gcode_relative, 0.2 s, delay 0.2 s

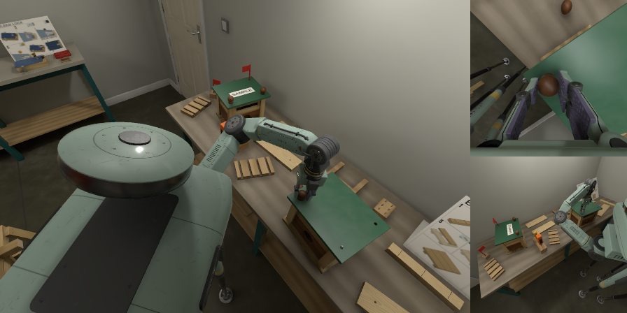R 364 -409 248, 0 0 -100, 15 -99 0, 33. Base. Camera -102 -267 957, 63 16 -76, 24 -97 0

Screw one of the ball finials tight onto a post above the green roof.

G91 G1 X0.5 Y0.6 Z0.9 A0.0 B0.0 C-24.9 S0.1
